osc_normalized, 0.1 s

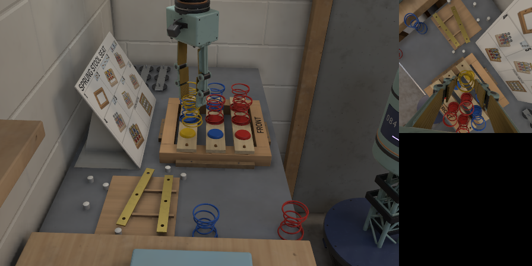R 865 -38 1049, -1 2 -100, 46 -89 -2, 59. Base. Camera 1137 931 1575, -24 -80 -55, -96 28 2

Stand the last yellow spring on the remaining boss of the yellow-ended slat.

[0.018, -0.032, -0.063, 0.000, 0.000, 0.000, 0.37, 0.000, 0.000, 0.000]
